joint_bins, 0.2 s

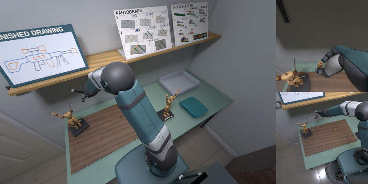R joints -22 31 105 2 57, 634 272 345, 9 58 -81, 92 -35 -15, 5, tips 15 33 124, 16 61 125, 7 45 63. Torso joints 755. Base. Head -28 47. Camera 11 136 947, 61 -32 -73, -46 -89 0

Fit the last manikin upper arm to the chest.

121 133 102 150 134 0 128 128 128 128 128 128 128 128 128 128 128 128 128 128 128
